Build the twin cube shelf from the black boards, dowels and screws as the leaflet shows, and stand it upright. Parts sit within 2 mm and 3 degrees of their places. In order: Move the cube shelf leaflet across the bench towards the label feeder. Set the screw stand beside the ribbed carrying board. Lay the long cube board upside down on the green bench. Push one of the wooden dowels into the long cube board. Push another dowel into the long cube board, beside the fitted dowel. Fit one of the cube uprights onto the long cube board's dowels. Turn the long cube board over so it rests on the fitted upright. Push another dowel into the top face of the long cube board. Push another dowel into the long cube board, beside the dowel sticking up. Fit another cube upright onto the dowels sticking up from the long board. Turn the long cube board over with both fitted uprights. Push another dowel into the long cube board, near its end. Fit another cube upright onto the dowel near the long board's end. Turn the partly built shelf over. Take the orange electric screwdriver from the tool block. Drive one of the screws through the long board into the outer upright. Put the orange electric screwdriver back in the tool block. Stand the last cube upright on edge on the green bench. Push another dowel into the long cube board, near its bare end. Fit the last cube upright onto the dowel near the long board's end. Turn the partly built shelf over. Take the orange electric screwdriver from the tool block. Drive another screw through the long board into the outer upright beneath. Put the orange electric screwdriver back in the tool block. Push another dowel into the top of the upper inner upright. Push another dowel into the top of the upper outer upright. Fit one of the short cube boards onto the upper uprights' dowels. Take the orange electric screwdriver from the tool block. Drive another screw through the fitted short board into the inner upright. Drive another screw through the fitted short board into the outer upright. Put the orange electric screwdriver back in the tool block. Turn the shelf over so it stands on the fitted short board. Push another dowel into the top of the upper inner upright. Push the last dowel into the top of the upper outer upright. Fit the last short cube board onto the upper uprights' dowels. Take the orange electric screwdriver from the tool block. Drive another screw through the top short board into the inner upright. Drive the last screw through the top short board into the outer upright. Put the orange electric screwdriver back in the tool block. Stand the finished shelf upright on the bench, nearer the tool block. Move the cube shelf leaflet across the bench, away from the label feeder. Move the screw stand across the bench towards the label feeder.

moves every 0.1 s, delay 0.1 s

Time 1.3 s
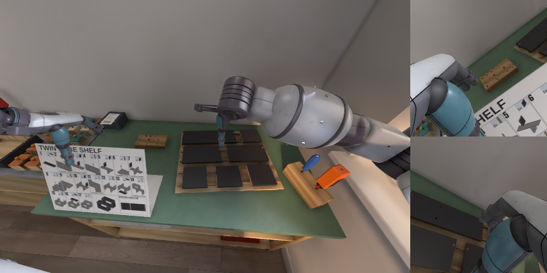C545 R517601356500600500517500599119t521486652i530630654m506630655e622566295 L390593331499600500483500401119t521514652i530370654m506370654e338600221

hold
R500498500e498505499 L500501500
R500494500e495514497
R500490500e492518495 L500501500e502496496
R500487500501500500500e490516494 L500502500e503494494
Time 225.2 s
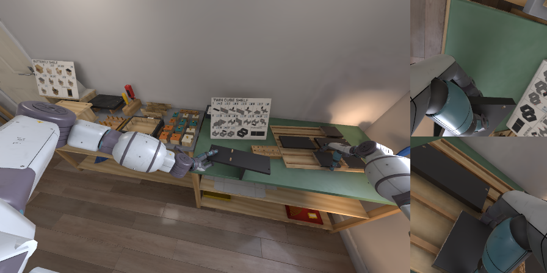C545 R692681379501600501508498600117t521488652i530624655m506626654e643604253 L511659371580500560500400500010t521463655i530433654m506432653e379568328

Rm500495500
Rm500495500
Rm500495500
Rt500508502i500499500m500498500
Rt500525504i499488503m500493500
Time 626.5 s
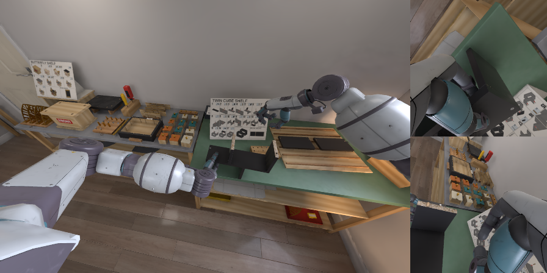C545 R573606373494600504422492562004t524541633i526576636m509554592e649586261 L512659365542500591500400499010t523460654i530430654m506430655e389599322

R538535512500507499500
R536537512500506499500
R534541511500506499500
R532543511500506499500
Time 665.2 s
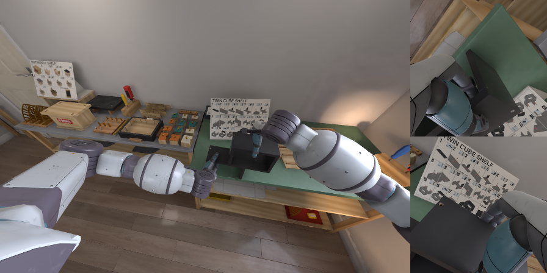C545 R557624360502600504523495597104t521497653i529621655m506621654e640601265 L512660365542499591500400499010t520464655i530434653m506433654e389600321

R501502500498500501500 Lt501480495i500508497
R501499500498500501500
R501498500
R500499500498500500500
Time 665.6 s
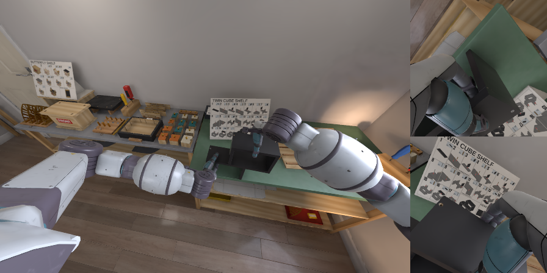C545 R557623359501600503522496597104t521497653i529621655m506621654e640600264 L512659365542499591500400499010t520464655i530434653m506433654e389600320

R500499500
Rt501547498m500485500
hold
Rt500535500i500479502m500488500
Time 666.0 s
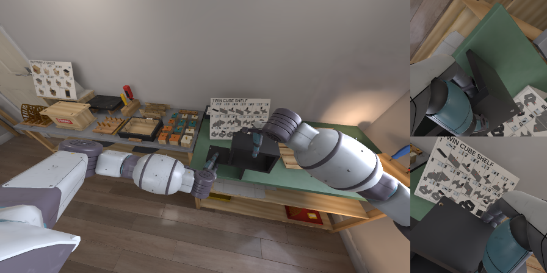C545 R557623359502600503523497597104t522497654i529621655m506621654e640600264 L512659365542499591500400499010t520463655i530433654m506433654e389599320

R500500499t500512501i500493501m500496500
R500500499499500500500t500499500i500500501m501500500
Ri500500501m500501500
R500500500500500500500i500500501
R500498500t500501500m500501500
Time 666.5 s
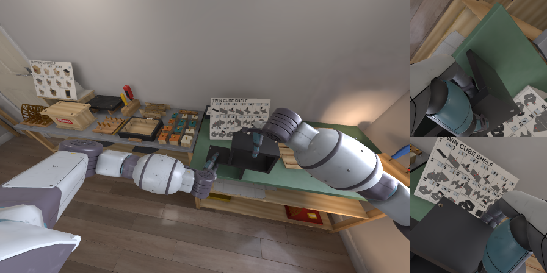C545 R557622359502600503523496597109t522494653i530624655m506623654e640600265 L512659365542499591500400499010t520463655i530433654m506432654e389599321

R500495500t500499500i500502499m500503500
R500487500t500494499i500505498m500506500
R500481500t500491498i500506498m500507500
R500476501t500494499
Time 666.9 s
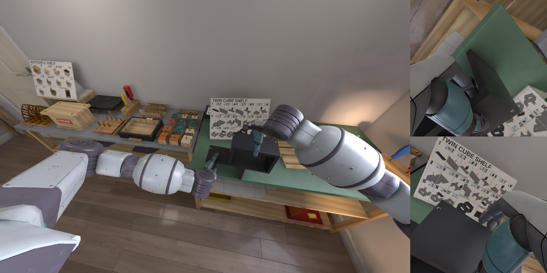C545 R557619359502600504523496597117t522490653i530627654m506627654e640599265 L512659365542499591500400499010t520463655i530433654m506432654e389599321

R500476500i500501500m500502500e501488509
R500480500
R501485500
R500494500
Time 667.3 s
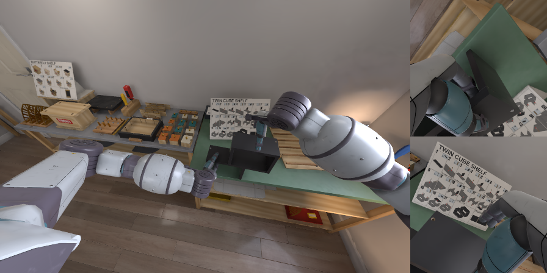C545 R557609359502600504523496597119t522486652i530630653m506630654e641595269 L512660365542499591500400499010t520463655i530433654m506432654e389599321

R500497501
R500500501
hold
hold
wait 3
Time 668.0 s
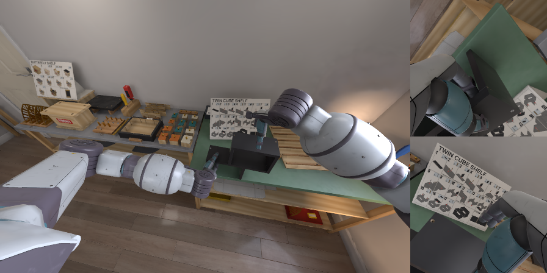C545 R557608359502600503523496597119t522486652i530629654m506630654e640594270 L512660365542499591500400499010t520463655i530433653m506433654e389599321

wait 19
Lt502481495i499509496m500505498
hold
hold
hold
hold
hold
hold
hold
hold
L499502500 B500499500
L497502500 B500498500
L496501500 B500497500
L496501500 B500496500
L495502501 B500495500
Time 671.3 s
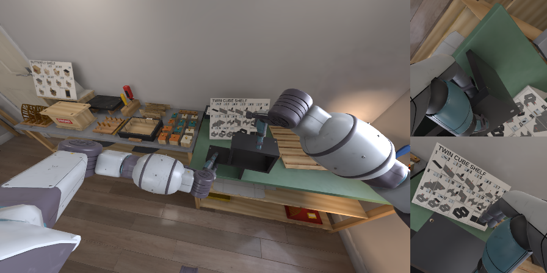C545 R557608359502600503523496597119t522486652i530629654m506630654e640594270 L512660365542499591500400499010t520463655i529433653m506433654e388599321

L494502501 B500494500
L493501501 B500493500
L492501501 B500492500
L491502502 B500491500
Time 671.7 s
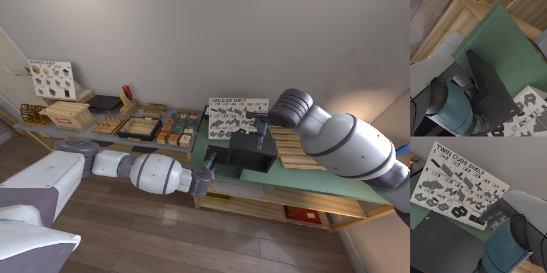C545 R557608359502600503523496597119t522486652i530629654m506630654e641594270 L509660366542499591500400499010t520463655i529433653m506433654e386598319

L490502502 B500490500
L489501502 B499490500
L489502502 B499489500
L488502502 B500488500
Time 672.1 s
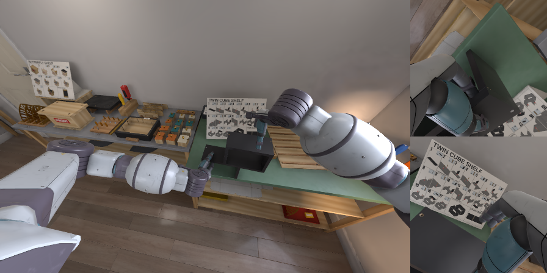C545 R557608359502600503523496597119t522486652i530629654m506630654e640594270 L505660367542499591500400499010t520463655i529433653m506433654e383597318

L487502502 B500487500
L486502502 B500487500
L486501502 B500486500
L485502503e488491496 B500485500
